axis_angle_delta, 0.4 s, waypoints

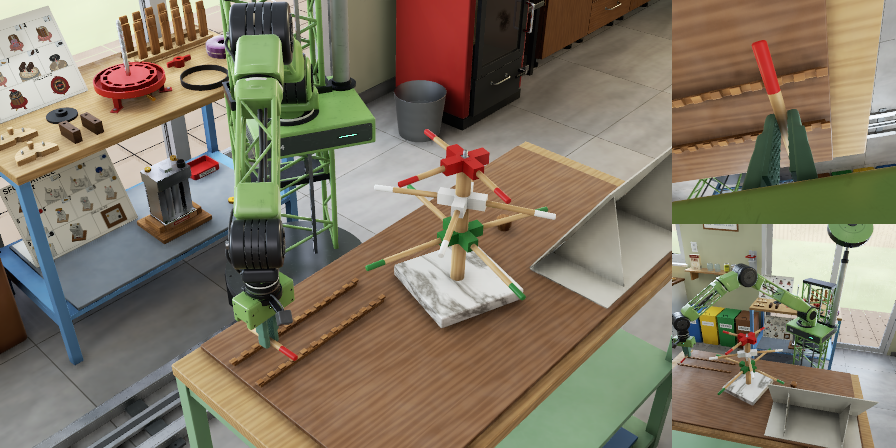R 1012 -268 883, -1 0 -100, 50 -86 0, 11. Base. Camera 2152 -426 1972, -79 21 -58, 28 96 -4

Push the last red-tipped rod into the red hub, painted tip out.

position: 3.0 9.4 10.8; rotation: -0.01 0.00 1.00 10.4; gripper: 0.0
base: 0.0 0.0 0.0
